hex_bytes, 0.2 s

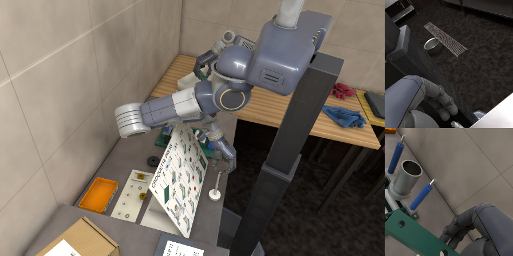R 123 666 1253, 0 100 -1, -97 0 -24, 25, tips 15 24 124, 24 64 126, 7 64 125, -10 43 56, -22 42 51. L 193 776 701, -7 98 -16, -92 0 39, 25, tips 15 -27 124, 24 -66 125, 7 -66 126, -10 -40 66, -21 -39 59. Base. Camera 1744, 7 63 77, 99 -10 0

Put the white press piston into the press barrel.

800800800800800800E468008008008008008008008008008008008008008008007D68008AD800800800BF1800800800800800800800800800800800800800800800800800800
